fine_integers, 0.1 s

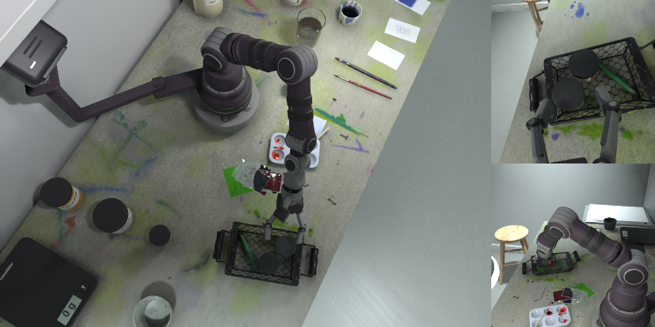R 380 28 74, 62 -27 -73, -40 -92 0, 56. Camera 444 -87 913, -28 9 -95, 28 96 1
38048,2843,7410,27327,-5746,10743,5647

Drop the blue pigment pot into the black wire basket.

35301,-1140,9010,26748,-6980,10516,7347
